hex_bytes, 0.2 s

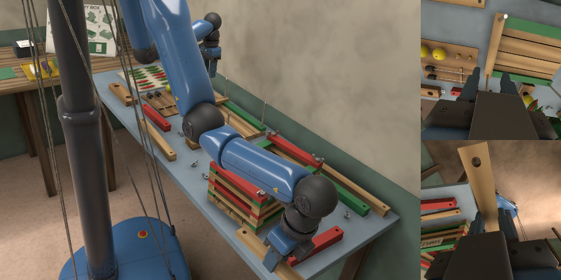R 183 640 519, -13 98 16, -78 0 -62, 29. L 35 641 1522, 0 100 0, 58 0 -82, 42. Base. Camera 843, 4 55 84, 100 -7 0

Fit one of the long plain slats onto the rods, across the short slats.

7FD7FC802800800800FFF8008008008008008008D77F078089F
